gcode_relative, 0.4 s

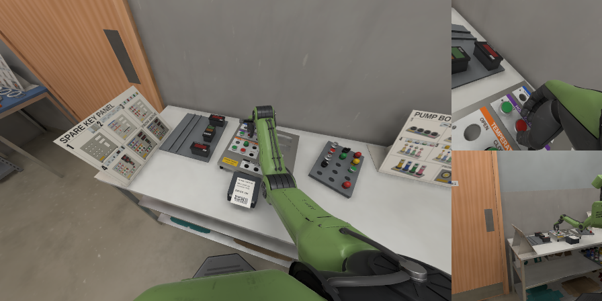R 702 -202 91, 0 0 -100, 99 -12 0, 24, tips 15 26 124, 24 66 125, 7 65 126, -10 40 64. Base. Camera 127 -8 642, 64 -7 -76, -10 -99 0

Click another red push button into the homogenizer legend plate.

G91 G1 X1.0 Y-0.3 Z1.4 A0.2 B0.4 C0.1 S17.1
M100 (thumb) 0.2 -1.1 0.0
M100 (index) 0.0 -3.6 0.0
M100 (middle) -0.5 -7.6 0.1
